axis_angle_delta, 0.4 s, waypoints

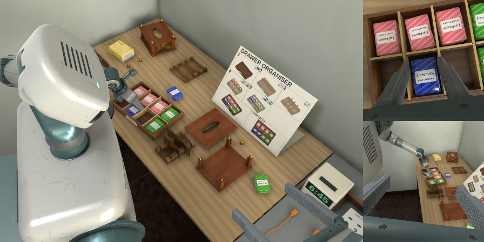R 387 -152 581, -22 91 -34, 97 19 -14, 128. L 255 667 53, 36 19 -92, 46 -89 0, 54. Base. Camera 134 -376 1205, 20 60 -78, 95 -31 0

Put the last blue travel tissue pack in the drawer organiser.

left position: 0.6 0.2 2.0; rotation: 0.30 -0.08 0.95 3.0; gripper: 5.7
base: 0.0 0.0 0.0
